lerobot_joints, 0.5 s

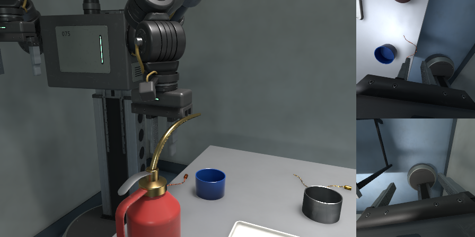R joints 147 -9 -132 99 -29 48 -156, 458 15 223, 0 0 -100, 0 -100 0, 110. L joints -53 143 28 86 -55 31 123, 562 452 88, -1 0 -100, -16 -99 0, 28. Torso joints 665. Camera 1070 630 302, -92 -27 -27, -27 96 -1
{"right_j1.pos": 146.6, "right_j2.pos": -9.0, "right_j3.pos": -132.1, "right_j4.pos": 99.1, "right_j5.pos": -28.6, "right_j6.pos": 47.8, "right_j7.pos": -156.3, "right_grip.pos": 100, "left_j1.pos": -52.8, "left_j2.pos": 142.5, "left_j3.pos": 27.7, "left_j4.pos": 86.4, "left_j5.pos": -54.6, "left_j6.pos": 31.1, "left_j7.pos": 123.3, "left_grip.pos": 26, "t1.pos": 664.7}

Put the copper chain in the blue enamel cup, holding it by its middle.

{"right_j1.pos": 146.6, "right_j2.pos": -9.0, "right_j3.pos": -132.1, "right_j4.pos": 99.1, "right_j5.pos": -28.6, "right_j6.pos": 47.8, "right_j7.pos": -156.3, "right_grip.pos": 100, "left_j1.pos": -56.4, "left_j2.pos": 142.4, "left_j3.pos": 27.8, "left_j4.pos": 85.7, "left_j5.pos": -52.0, "left_j6.pos": 28.9, "left_j7.pos": 122.4, "left_grip.pos": 26, "t1.pos": 664.7}
